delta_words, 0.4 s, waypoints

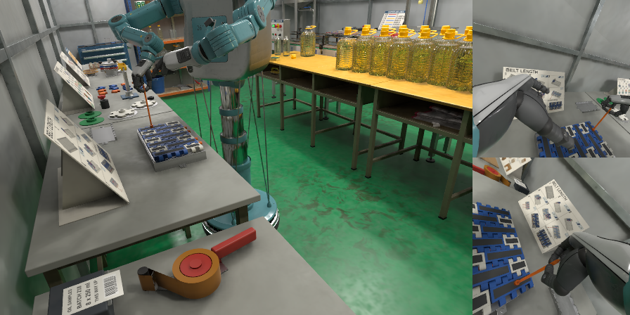R -415 309 1329, -6 100 -6, -51 -8 -86, 0, tips 18 36 106, 19 53 107, 7 45 62. L -214 176 1013, -37 55 75, 91 3 42, 72, tips 15 12 123, 15 -106 124, 6 -44 74. Base. Camera 1365, -3 43 90, 100 8 0

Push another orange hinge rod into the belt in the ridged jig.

R left 2 up 22 away 2 ccw 1 open 1t500503498i501496498m500500500 L right 0 close 1t500500500i500500500m500501500 B500500500
